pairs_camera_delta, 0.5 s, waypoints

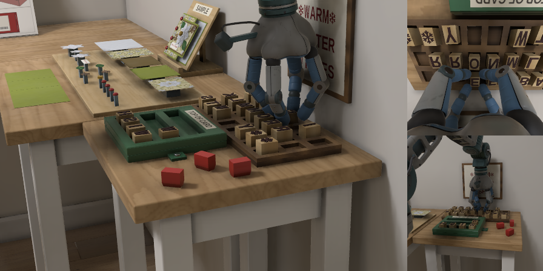R 138 -42 1030, 14 92 36, 42 -38 82, 30, tips 0 -25 158, 25 0 158, 0 24 157, -25 0 157. Base. Camera 337, -4 -94 -33

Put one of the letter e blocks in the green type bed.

position x=-6 y=-22 z=-7 grip=-1 thumb thumb_x=+0 thumb_y=+0 thumb_z=+0 index index_x=-2 index_y=+0 index_z=-1 middle middle_x=+0 middle_y=+0 middle_z=+0 ring ring_x=+0 ring_y=+0 ring_z=+0 | base forward=+0 left=+0 turn_left=+0.0
